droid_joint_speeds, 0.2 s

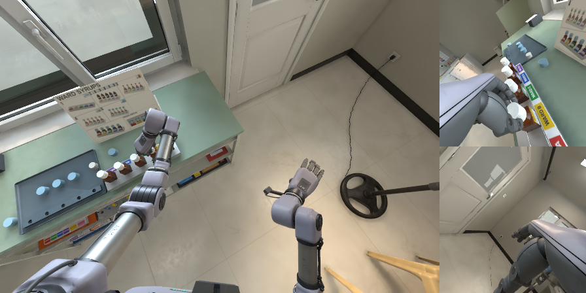R joints -26 7 135 139 58 -140, 390 -304 244, 37 -38 -85, 75 -42 52, 96, tips 15 -12 123, 26 105 124, 5 106 125, -16 106 122, -40 102 103. L joints 27 2 57 -26 -109 129, 472 384 136, 1 0 -100, 69 -73 0, 30, tips 15 -24 125, 22 -69 126, 5 -69 126, -11 -40 66, -27 -37 60. Torso joints 609. Base. Camera 216 6 916, 36 4 -93, 10 -99 0

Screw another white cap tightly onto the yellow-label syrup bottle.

[-0.01, 0.00, 0.00, 0.00, 0.00, 0.00, 0.00, 0.000, 0.000, 0.000, 0.000, 0.000, 0.000, 0.000, 0.000, 0.000, 0.000, 0.000, 0.000, 0.000, 0.000, 0.000, -0.42, -0.08, 0.57, -0.47, 0.49, -1.15, 0.85, 0.005, -0.020, -0.004, 0.004, 0.003, -0.004, 0.000, 0.000, -0.004, 0.000, 0.000, -0.006, 0.000, 0.000, 0.000, 0.000, 0.000, 0.000, 0.00]
